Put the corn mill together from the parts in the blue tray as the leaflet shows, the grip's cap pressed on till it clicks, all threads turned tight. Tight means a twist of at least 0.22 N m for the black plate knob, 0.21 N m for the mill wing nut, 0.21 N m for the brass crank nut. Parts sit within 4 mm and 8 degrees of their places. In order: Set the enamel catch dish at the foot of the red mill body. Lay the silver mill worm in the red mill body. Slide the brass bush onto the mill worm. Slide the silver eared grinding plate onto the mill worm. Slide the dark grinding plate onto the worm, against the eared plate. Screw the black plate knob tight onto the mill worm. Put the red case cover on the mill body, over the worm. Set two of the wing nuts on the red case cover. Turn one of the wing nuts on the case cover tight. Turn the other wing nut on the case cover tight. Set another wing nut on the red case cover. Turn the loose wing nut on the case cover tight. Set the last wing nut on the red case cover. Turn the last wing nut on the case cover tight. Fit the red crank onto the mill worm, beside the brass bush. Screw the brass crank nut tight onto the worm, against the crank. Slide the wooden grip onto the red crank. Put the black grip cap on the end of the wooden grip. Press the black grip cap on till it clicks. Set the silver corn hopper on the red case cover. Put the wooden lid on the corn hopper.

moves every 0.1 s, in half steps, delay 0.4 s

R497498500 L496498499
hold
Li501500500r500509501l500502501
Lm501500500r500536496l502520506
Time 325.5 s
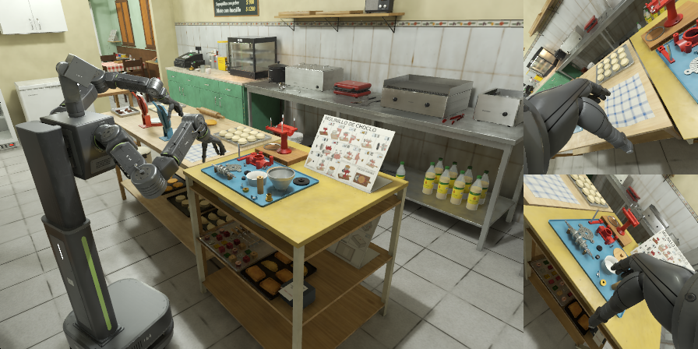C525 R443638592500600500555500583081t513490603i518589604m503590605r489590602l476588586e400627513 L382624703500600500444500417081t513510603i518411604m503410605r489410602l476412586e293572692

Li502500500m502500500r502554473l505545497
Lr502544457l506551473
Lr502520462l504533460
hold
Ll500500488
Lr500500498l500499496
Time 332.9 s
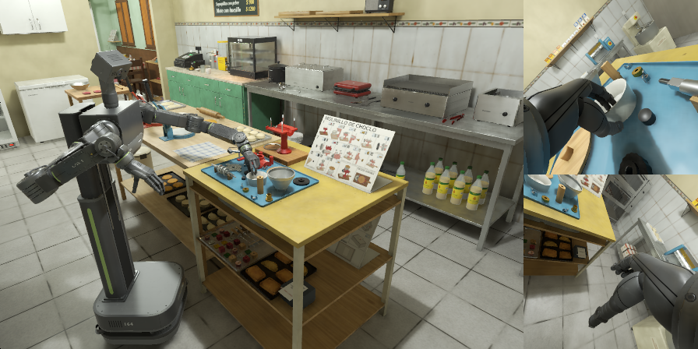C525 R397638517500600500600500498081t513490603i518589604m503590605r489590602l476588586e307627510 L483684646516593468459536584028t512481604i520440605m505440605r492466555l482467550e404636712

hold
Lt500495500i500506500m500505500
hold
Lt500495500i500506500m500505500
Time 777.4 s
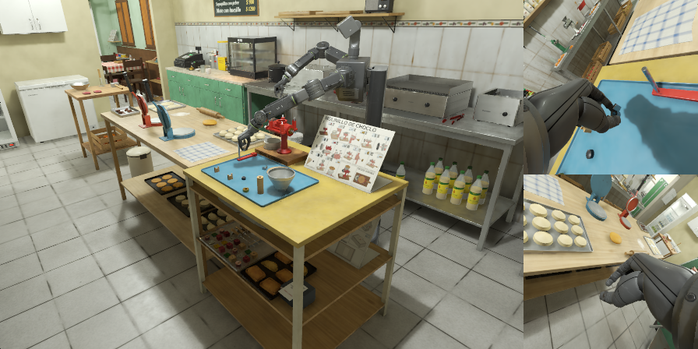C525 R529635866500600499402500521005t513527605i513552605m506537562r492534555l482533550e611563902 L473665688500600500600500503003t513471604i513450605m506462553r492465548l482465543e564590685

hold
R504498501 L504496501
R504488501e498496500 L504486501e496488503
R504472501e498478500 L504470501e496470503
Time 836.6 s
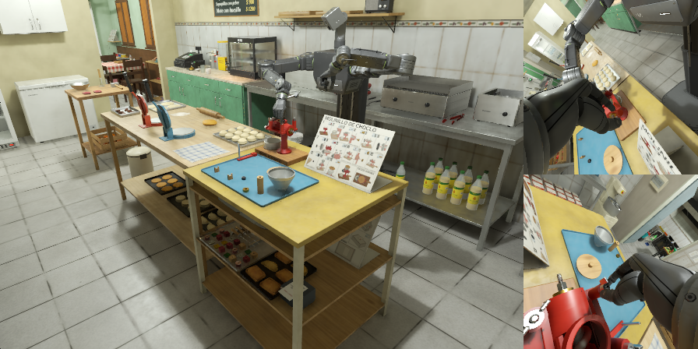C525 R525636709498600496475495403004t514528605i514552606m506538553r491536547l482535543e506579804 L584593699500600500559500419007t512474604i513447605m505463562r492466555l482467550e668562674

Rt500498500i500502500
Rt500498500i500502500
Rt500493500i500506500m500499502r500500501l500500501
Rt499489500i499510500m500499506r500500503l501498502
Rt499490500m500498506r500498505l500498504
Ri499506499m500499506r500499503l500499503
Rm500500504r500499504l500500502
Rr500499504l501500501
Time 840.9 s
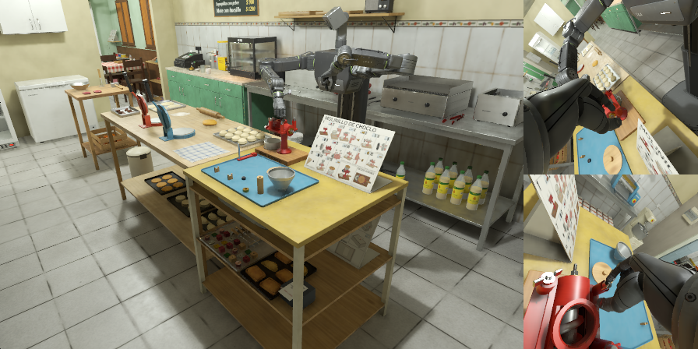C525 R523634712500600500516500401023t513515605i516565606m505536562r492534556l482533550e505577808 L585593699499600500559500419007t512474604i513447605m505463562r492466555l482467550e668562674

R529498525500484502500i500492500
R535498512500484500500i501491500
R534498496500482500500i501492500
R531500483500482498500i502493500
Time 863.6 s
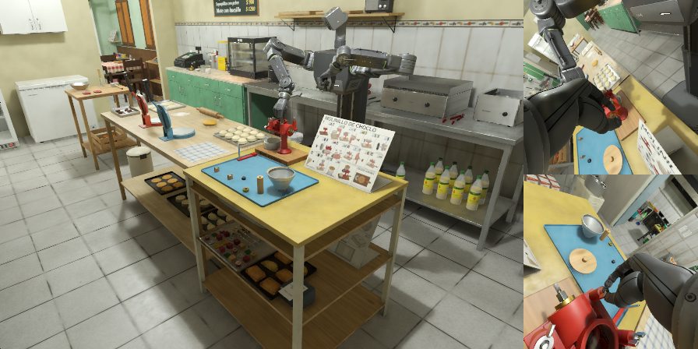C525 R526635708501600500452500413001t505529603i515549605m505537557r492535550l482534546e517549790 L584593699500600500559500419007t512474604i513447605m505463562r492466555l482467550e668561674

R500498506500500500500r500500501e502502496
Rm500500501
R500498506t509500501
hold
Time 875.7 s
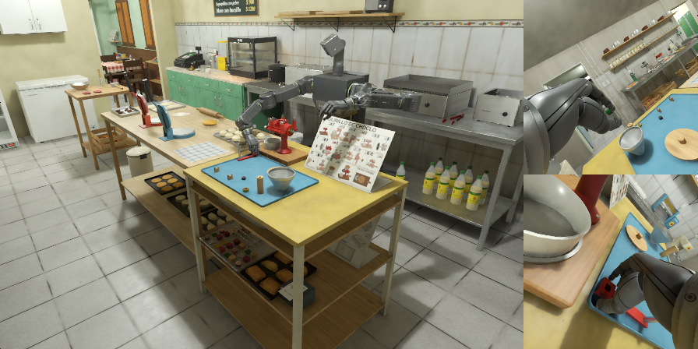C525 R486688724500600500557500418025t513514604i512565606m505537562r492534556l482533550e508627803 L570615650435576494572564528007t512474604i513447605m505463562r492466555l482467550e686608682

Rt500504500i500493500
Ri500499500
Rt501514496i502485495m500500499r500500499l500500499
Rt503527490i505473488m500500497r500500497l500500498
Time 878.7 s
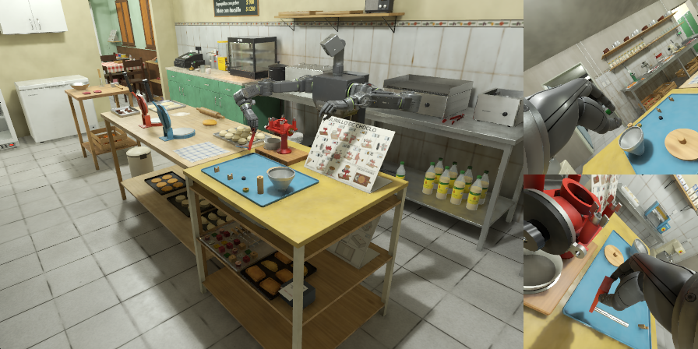C525 R486651724500600500557500418012t513522604i512556605m505538553r491536547l482535543e505609807 L570615650435576494572564528007t512474604i513447605m505463562r492466555l482467550e686608682

R493482518496508500500e495486520
R482464535492516500500
R474448551490524502500
R465432568488534501500
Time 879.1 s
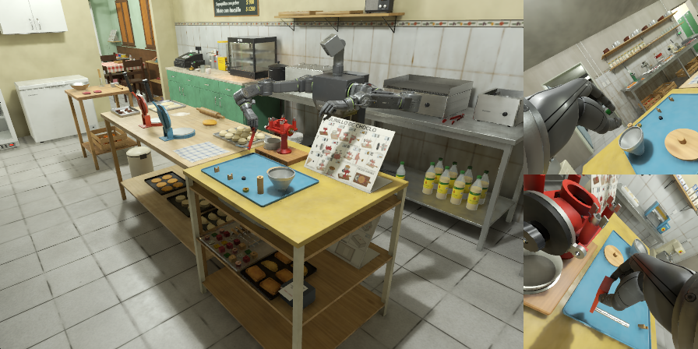C525 R486651724500600500557500418012t513522604i512556605m505538553r491536547l482535543e505609807 L570615650435576494572564528007t512474604i513447605m505463562r492466555l482467550e686608682

R458420582486538501500
R454414588482542499500
R452410590482544499500
R452408590482544499500e509476599
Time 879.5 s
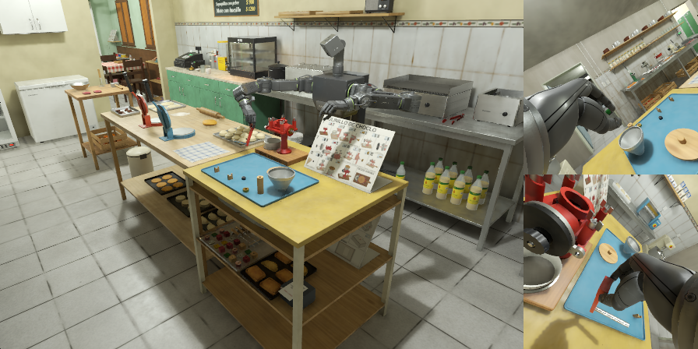C525 R481643731499600495546496411012t513522604i512556605m505538553r491536547l482535543e502605819 L570615650435576494572564528007t512474604i513447605m505463562r492466555l482467550e686609682

R452410590484544499500e514472589 L502498502
R454410588482544499500e518476585
R454410588482544501500e520478577
R454410588482544501500
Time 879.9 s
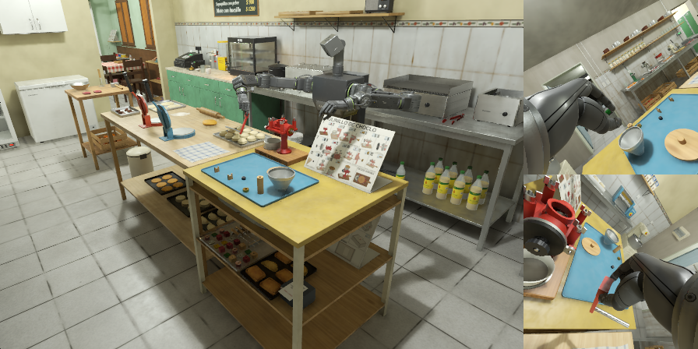C525 R473629745497599486522487403012t513522604i512556605m505538553r491536547l482535543e503601837 L570615651435576494572564528007t512474604i513447605m505463562r492466555l482467550e686608682

R454410590484544501500
R454410588484544501500
R454410588484544501500
R454410588482544501500
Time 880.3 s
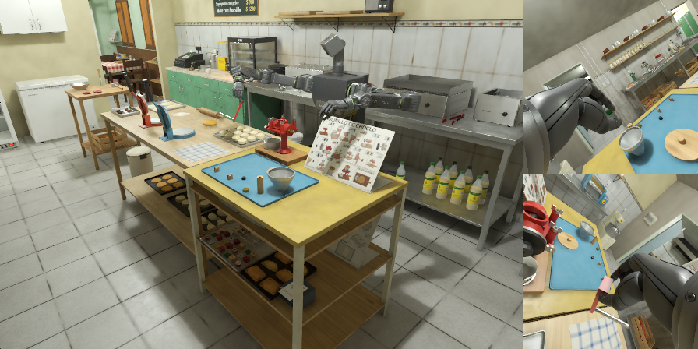C525 R465614759492597477497477403012t513522604i512556605m505538553r491536547l482535543e506597851 L570615651435576494572564528007t512474604i513447605m505463562r492466555l482467550e686608682

R456412586482542501500
R460418580484538501500
R465428570486534499500
R473446553490526500500
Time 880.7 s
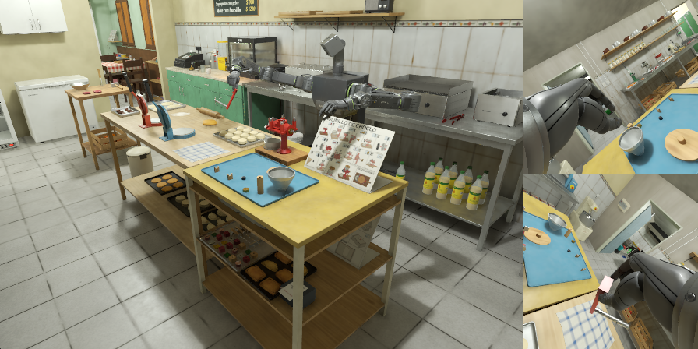C525 R457602772487595472476469408012t513522604i512556605m505538553r491536547l482535543e509596859 L570615651435576494572564528007t512474604i513447605m505463562r492466555l482467550e686608682

R482462535494518502500
R493478518496510502500
R500488508
hold
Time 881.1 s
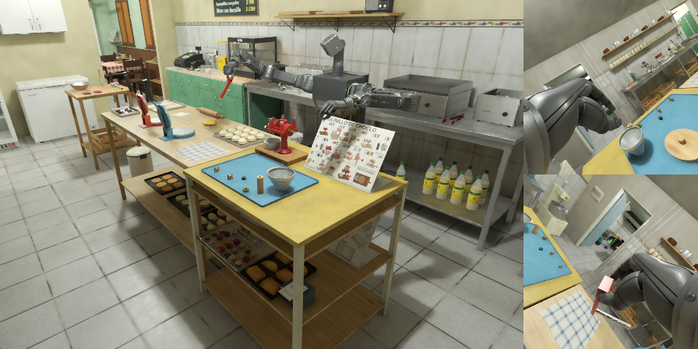C525 R449588785480592467455461420012t514522604i512556605m505538553r491536547l482535543e512594865 L570615651435576494572564528007t512474604i513447605m505463562r492466555l482467550e686608682

hold
hold
hold
hold
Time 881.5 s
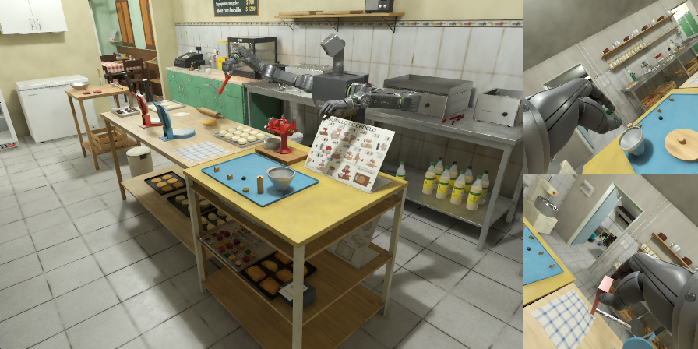C525 R448585787478591466452459422012t514522604i512556605m505538553r491536547l482535543e513594865 L570615651435576494572564528007t512474604i513447605m505463562r492466555l482467550e686608682

R504496500t502534484i507465481r500501500
R506496498
hold
hold
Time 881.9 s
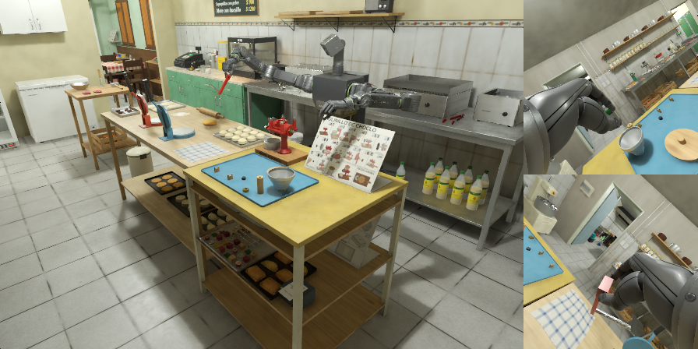C525 R448585787478591466452459422012t514522604i512556605m505538553r491536547l482535543e513594865 L570615651435576494572564528007t512474604i513447605m505463562r492466555l482467550e686608682

hold
hold
B500501500
R502498502 B499504499
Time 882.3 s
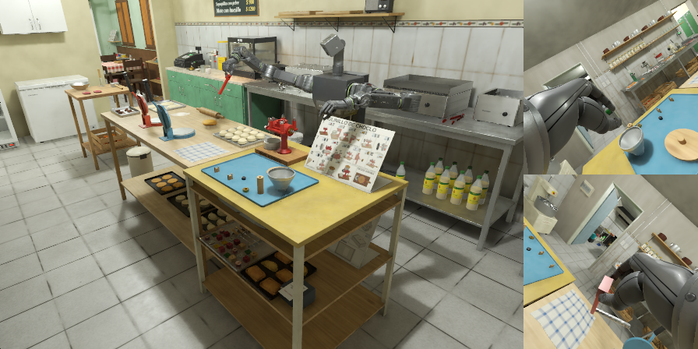C525 R448585787478591466452459422012t513522604i513556605m505538553r492536547l482535543e513594865 L570615651435576494572564528007t512474604i513447605m505463562r492466555l482467550e686608682

B498509498
B496515496
B495520495
B494524494
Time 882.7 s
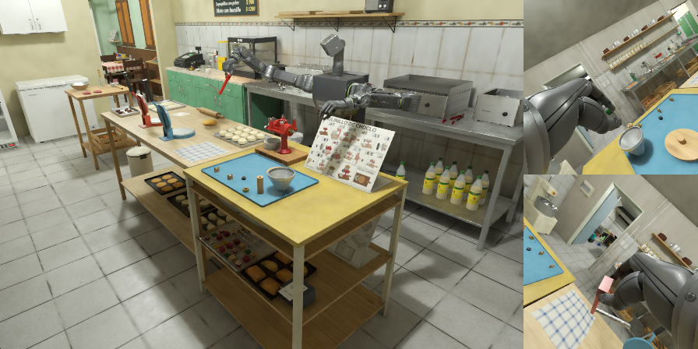C525 R448585787478591466452459422012t513522604i513556605m505538553r492536547l482535543e513594865 L570615651435576494572564528007t512474604i513447605m505463562r492466555l482467550e686608681

B494528493
B493533492
B491537491
B490541490
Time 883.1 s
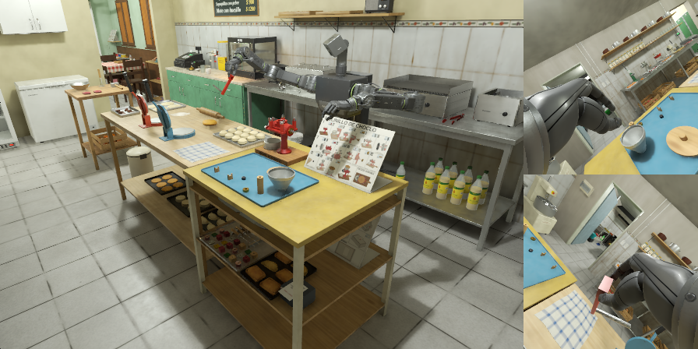C525 R454585785478591466451459423012t513522604i513556605m505538553r492536547l482535543e518594863 L574614647435576495572564527007t512474604i513447605m505463562r492466555l482467550e690608677

B489545489
B489549488
B488553487
R504496498 B487556486
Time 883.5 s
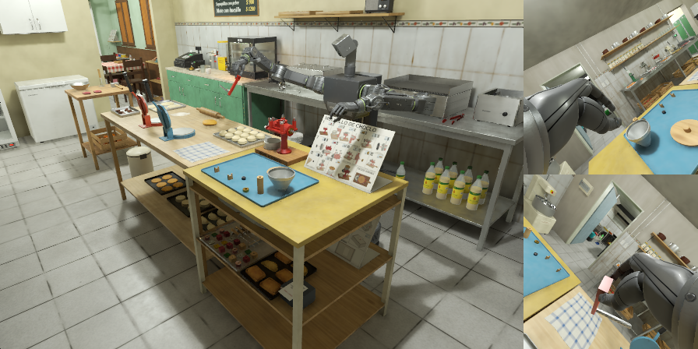C525 R465586780477591467449460424012t513522604i513556605m505538553r492536547l482535543e531594856 L582615639435576496573564525007t512474604i513447605m505463562r492466555l482467550e698608667

B486559485
B486562485
B486564484
B485566483
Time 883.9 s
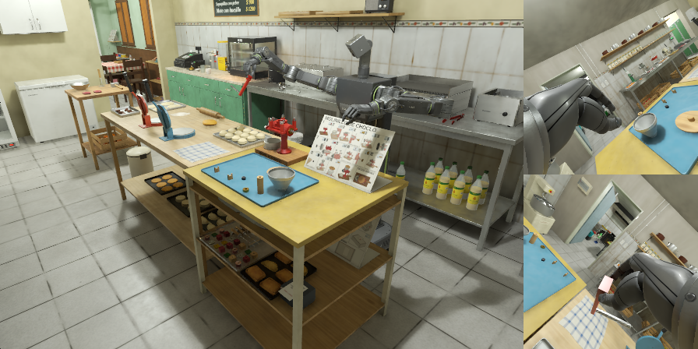C525 R485586770475591468446459426012t513522604i513556605m505538553r492536547l482535543e556594843 L595615624435576499574564522007t512474604i513447605m505463562r492466555l482467550e713608646

B484568483
B484570483
B484571483
B484571482
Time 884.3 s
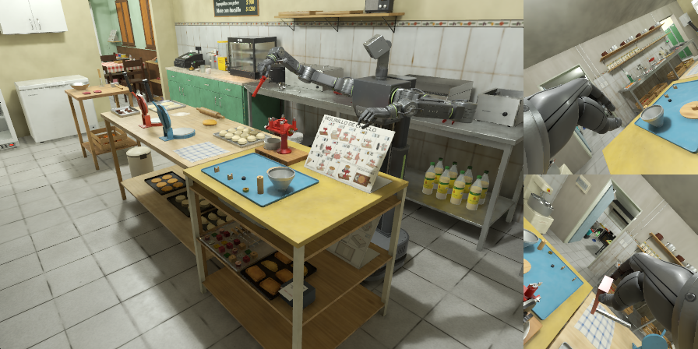C525 R506585759474591469442459429012t513522604i513556605m505538553r492536547l482535543e580594828 L609615608435576502575564519007t512474604i513447605m505463562r492466555l482467550e728608623

B484572482
B484572482
B484572482
B484571483
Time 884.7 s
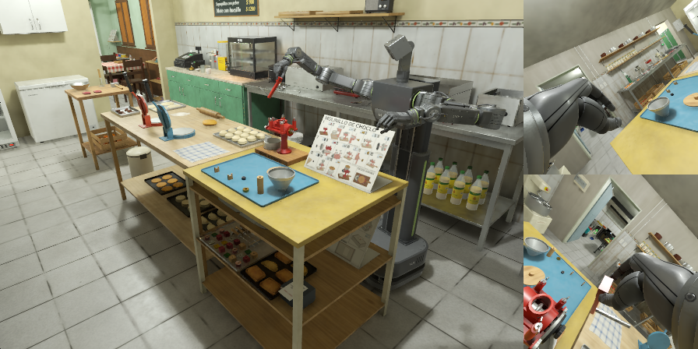C525 R529585745472591470439459432012t513522604i513556605m505538553r492536547l482535543e607594810 L624615589435576506576564515007t512474604i513447605m505463562r492466555l482467550e743608598

B484570483
B484569483
B485568483
B485566484
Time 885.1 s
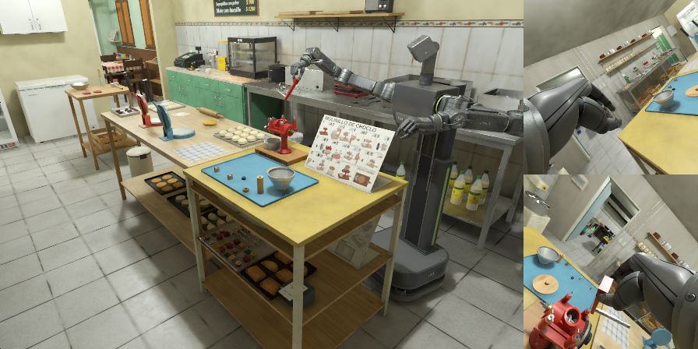C525 R549585732471591472435459435012t513522604i513556605m505538553r492536547l482535543e626594796 L636615571435576509576564511007t512474604i513447605m505463562r492466555l482467550e754608578

B485563484
B486561485
B487558486
B488555486
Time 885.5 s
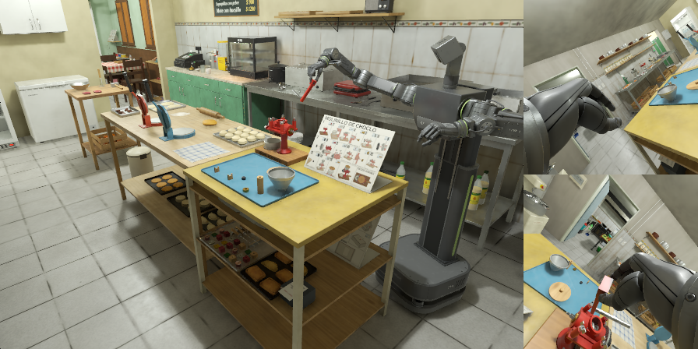C525 R569585716469591473432459439012t513522604i513556605m505538553r492536547l482535543e650594776 L648615551436576512577564507007t512474604i513447605m505463562r492466555l482467550e766608552

B488552487
B489549488
B490545489
B490540490
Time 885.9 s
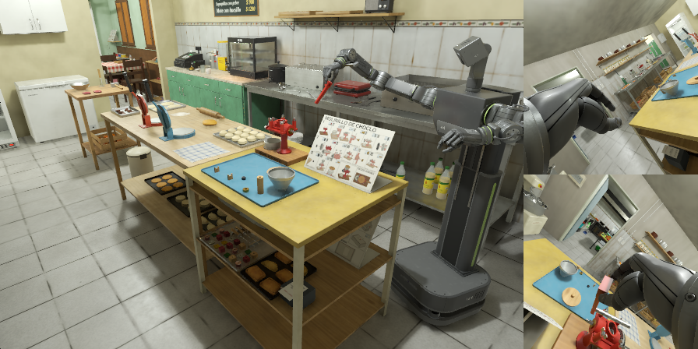C525 R587585702468591475429459442012t513522604i513556605m505538553r492536547l482535543e671594757 L658615533436576515577564504007t512474604i513447605m505463562r492466555l482467550e776608528

B491536491
B493532492
B494528493
B494523494
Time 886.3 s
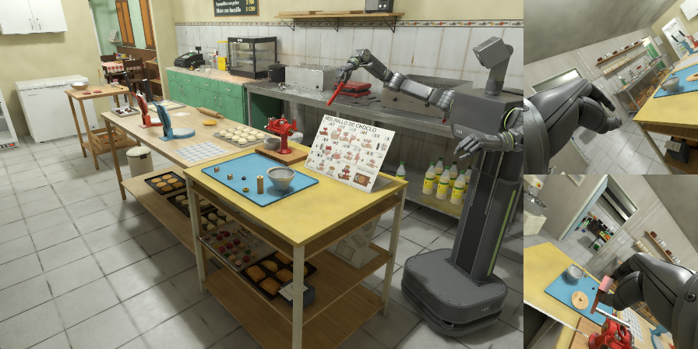C525 R601585688467591476427460445012t513522604i513556605m505538553r492536547l482535543e689594738 L666615517437576518577564501007t512474604i513447605m505463562r492466555l482467550e784608505

B495518495
B497513497
B498508498
hold
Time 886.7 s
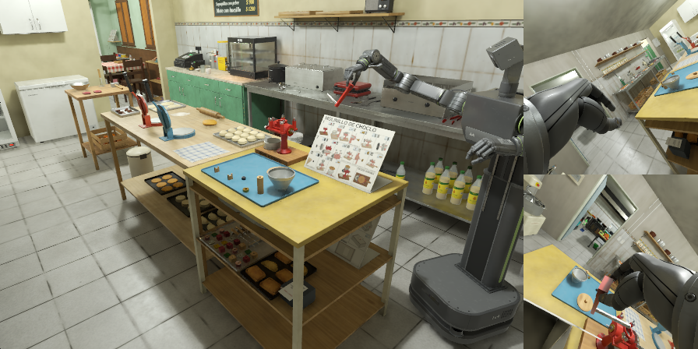C525 R609585681467591477426460446012t513522604i513556605m505538553r492536547l482535543e698594729 L669615508438576519577564499007t512474604i513447605m505463562r492466555l482467550e788608493

B501502499
B503504498
B506507497
B508510496
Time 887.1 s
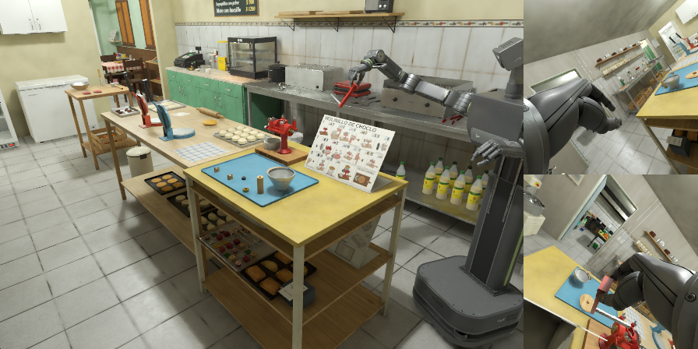C525 R612585679466591477426459447012t513522604i513556605m505538553r492536547l482535543e701594726 L671615506438576520577564498007t512474604i513447605m505463562r492466555l482467550e789608490

B510514494
B513517492
B516520491
B517522490
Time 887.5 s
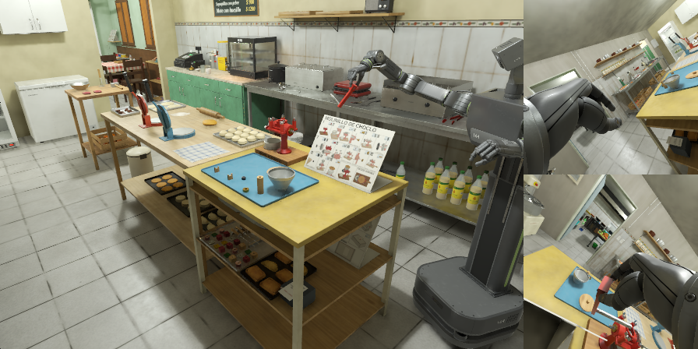C525 R611585679466591477425459448012t513522604i513556605m505538553r492536547l482535543e701594725 L669614505438576520577564498007t512474604i513447605m505463562r492466555l482467550e788608488

B519525488
B522528487
B524531486
B526533485
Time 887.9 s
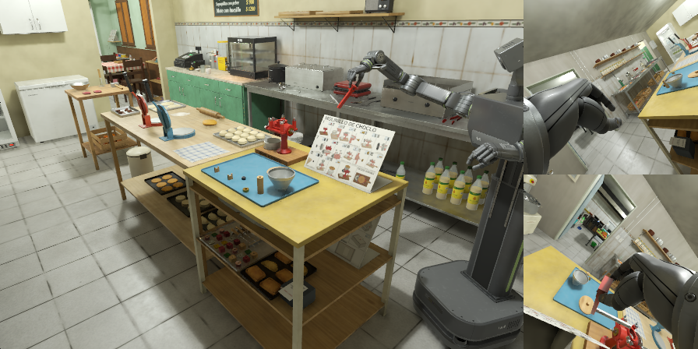C525 R608585673466591478424459449012t513522604i513556605m505538553r492536547l482535543e699594718 L662614498438576521577564496007t512474604i513447605m505463562r492466555l482467550e781608479

B528536483
B530538482
B532540481
B534543481
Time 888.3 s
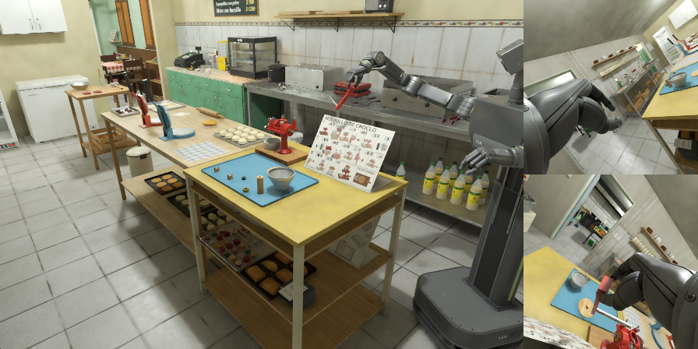C525 R605585665465591479422459453012t513522604i513556605m505538553r492536547l482535543e698594707 L651614488439576524577564493007t512474604i513447605m505463562r492466555l482467550e770608465

B536545480
B537547478
B539548477
B540550477
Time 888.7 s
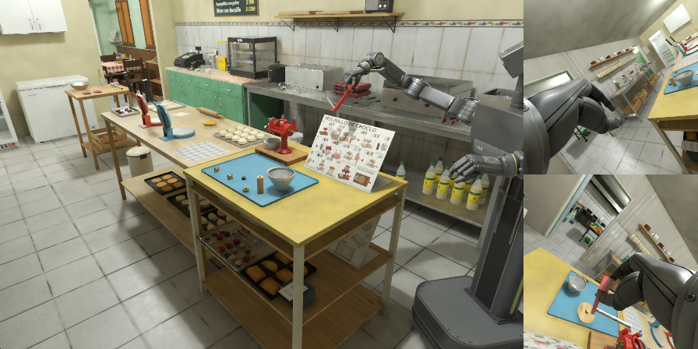C525 R599585655464591481419459457012t513522604i513556605m505538553r492536547l482535543e694594692 L636614476441576527576564488007t512474604i513447605m505463562r492466555l482467550e753608447

B541552476
B542553475
B544554475
B544556474
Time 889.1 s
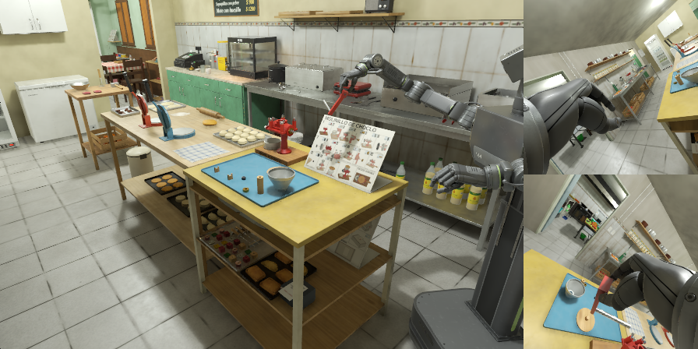C525 R591585642463591484417459462012t513522604i513556605m505538553r492536547l482535543e688594673 L615615461443576531575564483007t512474604i513447605m505463562r492466555l482467550e731608425

B545557473
B546557473
B547558473
B547558473
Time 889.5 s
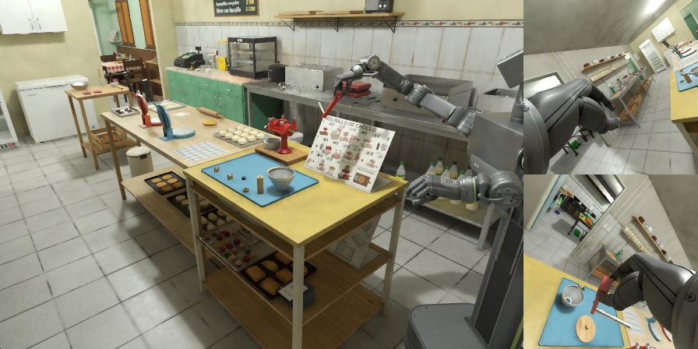C525 R579585627461591487414459470012t513522604i513556605m505538553r492536547l482535543e678594647 L588615444446576536573564477007t512474604i513447605m505463562r492466555l482467550e697608396

B547558473
B547559473
B547559473
B547559473
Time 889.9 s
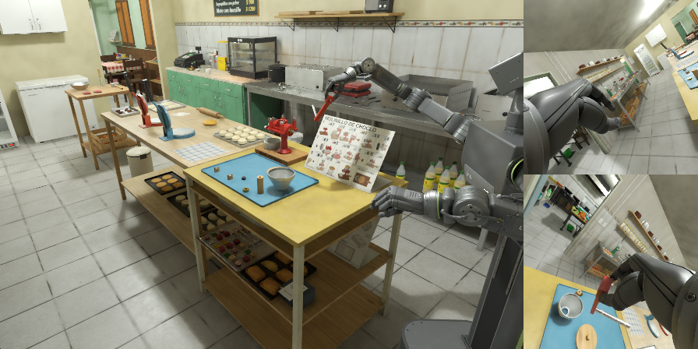C525 R569585616461591490412459476012t513522604i513556605m505538553r492536547l482535543e671594631 L565615433448576540572564472007t512474604i513447605m505463562r492466555l482467550e674608379

B547559473
B546558473
B546557473
B545556473
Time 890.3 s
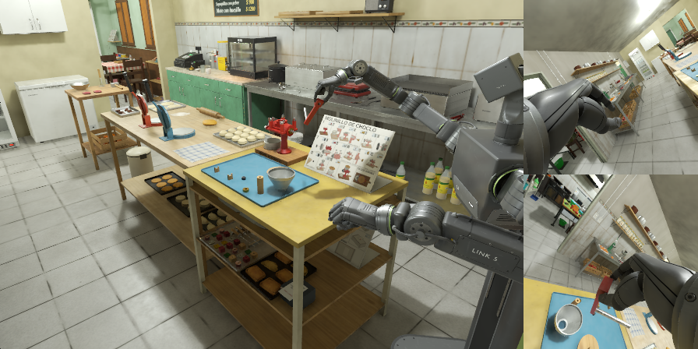C525 R556585603460591493410459484012t513522604i513556605m505538553r492536547l482535543e658594610 L536615421452576544569564466007t512474604i513447605m505463562r492466555l482467550e641608358

B545555474
B544554475
B543554475
B541552476
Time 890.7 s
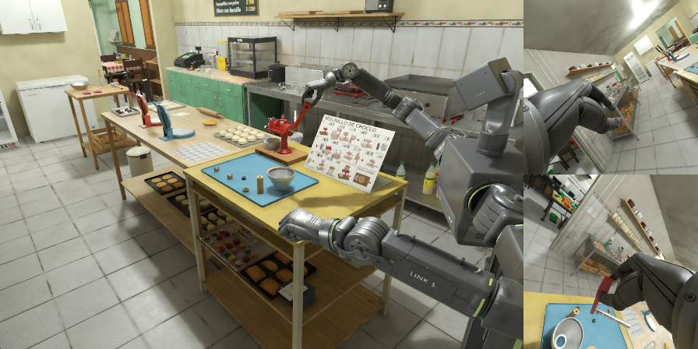C525 R540585590460591497409459492012t513522604i513556605m505538553r492536547l482535543e641594585 L504615411456576548566564459007t512474604i513447605m505463562r492466555l482467550e597608337

B540550477
B538549477
B537547478
B536545479
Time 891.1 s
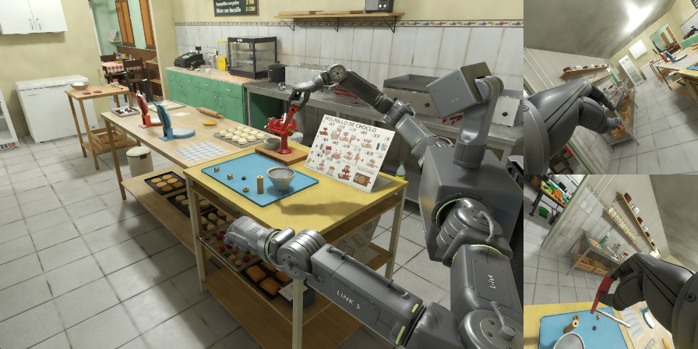C525 R528585582459591500409459498012t513522604i513556605m505538553r492536547l482535543e630594572 L479615406460576551563564455007t512474604i513447605m505463562r492466555l482467550e572608327

B534543480
B532541481
B530538482
B528536483
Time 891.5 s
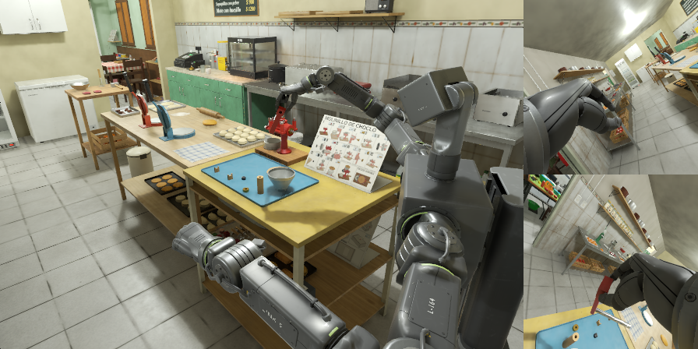C525 R515585574460591503409459504012t513522604i513556605m505538553r492536547l482535543e616594558 L455615402463576554559564451007t512474604i513447605m505463562r492466555l482467550e541608317

B526533485
B525531486
B522528487
B520526488
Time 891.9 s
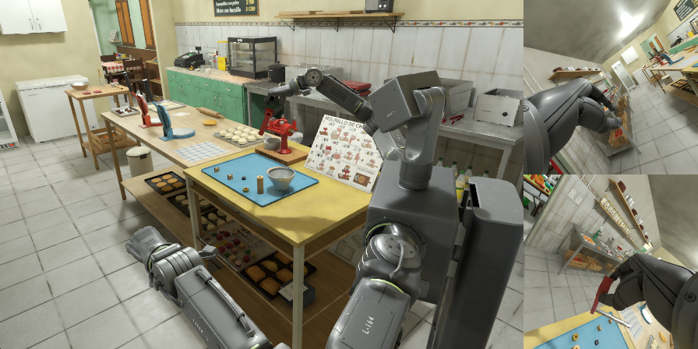C525 R504585569460591505409460510012t513522604i513556605m505538553r492536547l482535543e604594546 L434615400466576556557564448007t512474604i513447605m505463562r492466555l482467550e515608310

B518523490
B515520491
B513516492
B511513494
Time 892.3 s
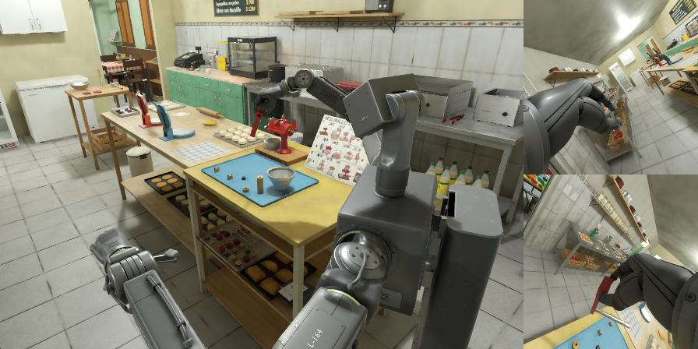C525 R495585565460591507410460513012t513522604i513556605m505538553r492536547l482535543e594594538 L418615399469576557554564445007t512474604i513447605m505463562r492466555l482467550e494608306

B508511495
B505508496
B503504498
hold
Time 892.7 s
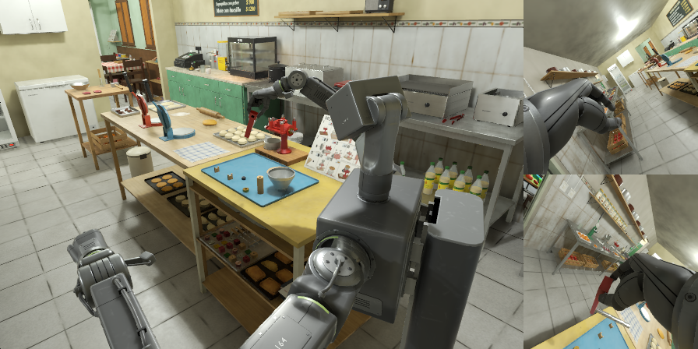C525 R490585563460591508410459516012t513522604i513556605m505538553r492536547l482535543e587594533 L408615399470576558553564444007t512474604i513447605m505463562r492466555l482467550e481608304

B503501498
B507502496
B511503493
B515504491
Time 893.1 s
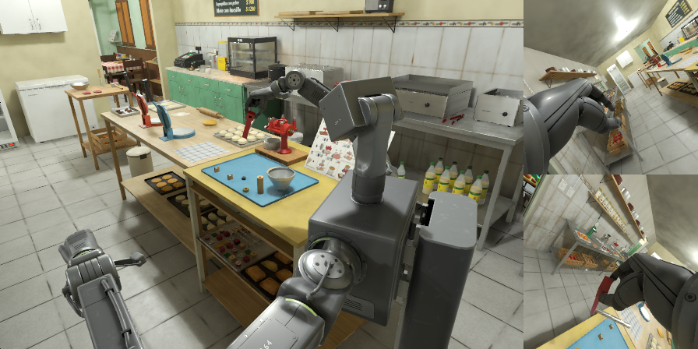C525 R488585562460591508410460517012t513522604i513556605m505538553r492536547l482535543e585594531 L405615399471576558552564443007t512474604i513447605m505463562r492466555l482467550e476608303

B520506488
B524507486
B528507483
B531508481
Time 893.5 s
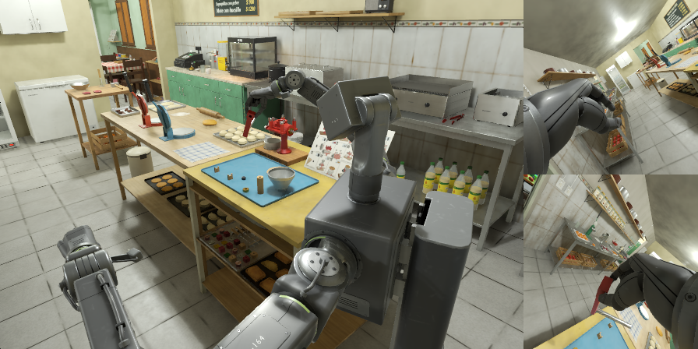C525 R488585565460591509410459518012t513522604i513556605m505538553r492536547l482535543e583594531 L402614403472576559551564443007t512474604i513447605m505463562r492466555l482467550e472608305

B535510478
B539511476
B542511475
B545512473
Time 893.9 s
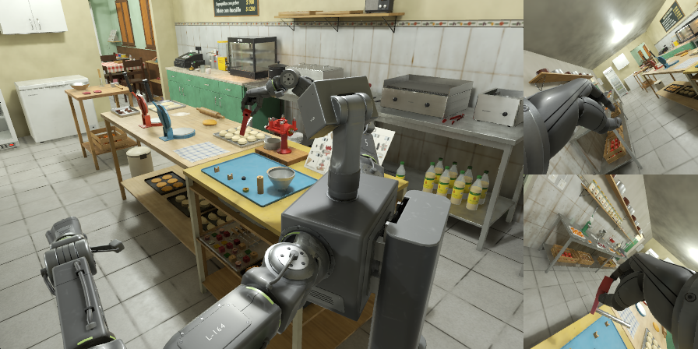C525 R484585572461591511412459523012t513522604i513556605m505538553r492536547l482535543e577594534 L389615415475576560548564440007t512474604i513447605m505463562r492466555l482467550e453608314

B548513471
B551513469
B553513467
B555514466
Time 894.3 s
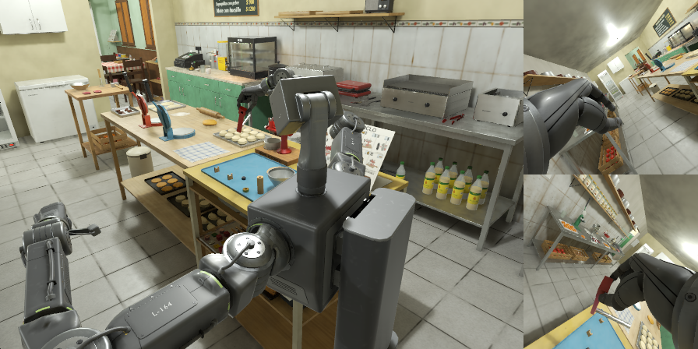C525 R479585581462591513413459529012t513522604i513556605m505538553r492536547l482535543e571594536 L375615431479576562544564437007t512474604i513447605m505463562r492466555l482467550e435608324

B557515465
B559515464
B561516463
B562516463
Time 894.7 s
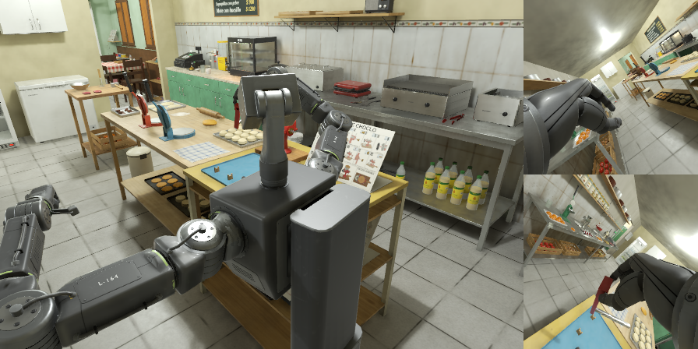C525 R475585595463591517416459537012t513522604i513556605m505538553r492536547l482535543e562594541 L356615456485576564538564433007t512474604i513447605m505463562r492466555l482467550e406608343

B563516462
B563516462
B563516462
B564516461
